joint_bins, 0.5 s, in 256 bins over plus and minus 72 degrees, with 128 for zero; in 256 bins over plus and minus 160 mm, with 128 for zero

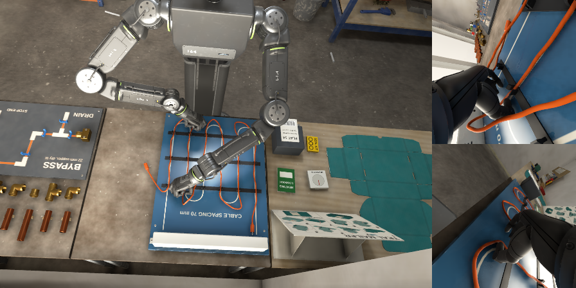R joints 49 46 -106 129 23 -40 8, 263 -36 18, 17 1 -99, 0 100 1, 16, tips 15 19 90, 14 59 91, 5 36 62, -8 34 56, -18 33 50. L joints 60 12 -91 65 70 -28 -44, 570 -69 19, 42 0 -91, 0 100 0, 16, tips 14 -20 90, 14 -60 91, 5 -37 62, -8 -34 55, -18 -33 50. Torso joints 781. Base. Camera 915 -16 1137, -46 6 -89, -4 100 9

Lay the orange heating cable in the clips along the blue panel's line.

136 132 130 138 137 123 127 24 127 128 128 128 126 128 129 128 128 128 128 128 127 129 128 134 135 131 143 123 120 138 38 128 129 129 127 127 129 128 128 129 127 128 129 128 128 128 128 128 128 128
